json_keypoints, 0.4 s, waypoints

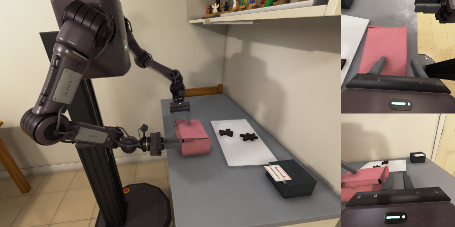R 312 -162 133, 99 1 -10, 1 -100 -1, 25. L 362 38 112, 2 -65 -76, -100 -2 -1, 72. Base. Camera 254 -790 607, 5 89 -46, 99 -9 -6
{"right": {"points": [193.2, -163.0, 145.3, 312.2, -138.8, 132.9, 312.8, -184.2, 132.6]}, "left": {"points": [360.2, 115.2, 204.0, 316.3, 36.8, 112.1, 408.7, 38.7, 112.7]}, "base": [0.0, 0.0, 0.000]}

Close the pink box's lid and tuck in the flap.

{"right": {"points": [193.1, -162.8, 145.2, 312.1, -138.7, 132.9, 312.7, -184.1, 132.7]}, "left": {"points": [368.8, 115.1, 194.8, 314.5, 37.4, 108.0, 406.2, 38.8, 98.3]}}
